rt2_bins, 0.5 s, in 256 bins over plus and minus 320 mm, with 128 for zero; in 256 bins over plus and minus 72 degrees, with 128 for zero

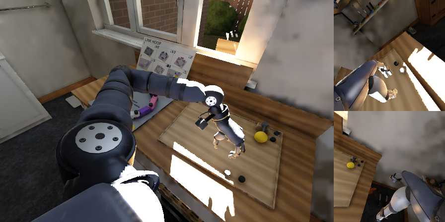R 500 -97 1061, 0 0 -100, 100 0 0, 96, tips 15 -12 123, 21 106 124, 4 106 125, -13 107 122, -28 104 102. L 436 182 815, 0 1 -100, -33 94 1, 42, tips 15 -18 124, 24 -76 125, 7 -75 125, -10 -40 66, -21 -39 59. Head 56 43. Camera 97 69 1284, 41 60 -69, 83 -56 0

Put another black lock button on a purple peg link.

0 128 128 128 128 128 128 0 128 128 128 128 128 128 128 128 128 128 128 128 128 128 128 130 92 114 128 127 116 143 128 128 128 128 128 128 128 128 128 128 128 128 128 128 128 128 128
